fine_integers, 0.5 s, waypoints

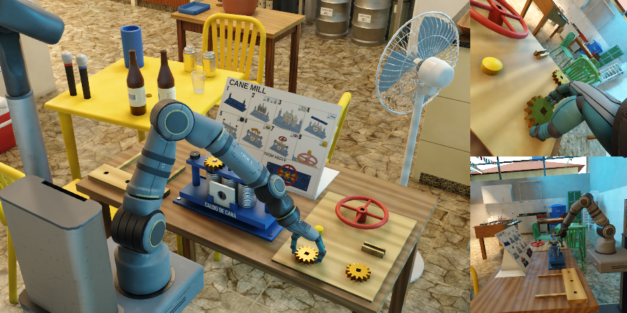R 364 -297 15, 0 0 -100, 12 -99 0, 52, tips 13 6 104, 18 72 106, 4 69 106. Base. Camera -652 -720 985, 72 46 -52, 53 -85 0
36419,-29687,1522,31353,1853,37,5186,1291,577,10450,1768,7181,10568,389,6865,10556,0,0,0

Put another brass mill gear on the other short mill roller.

36781,-28781,4109,31370,1888,8,3081,1397,2842,10137,1773,5562,10308,327,5737,10315,-3,12,0
